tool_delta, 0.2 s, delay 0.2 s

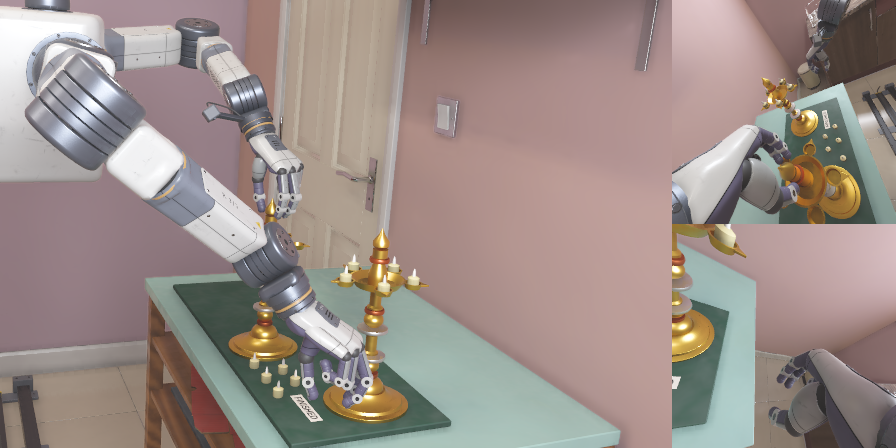R 35 507 1057, 0 100 0, 99 0 -11, 34, tips 15 22 124, 24 71 125, 6 72 126, -10 40 66, -21 39 60. L -91 350 1489, 0 100 1, -77 -1 64, 34, tips 15 -22 124, 23 -71 125, 6 -72 125, -10 -41 66, -22 -39 60. Base. Camera 1440, 2 24 97, 100 -8 0

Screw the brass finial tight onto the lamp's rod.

R501500500500500500499t500500500i500501500m500500500r500500500l500500500 L499498500500501410500t500500500i500500500m500500500r500500500l500500500 B500500500
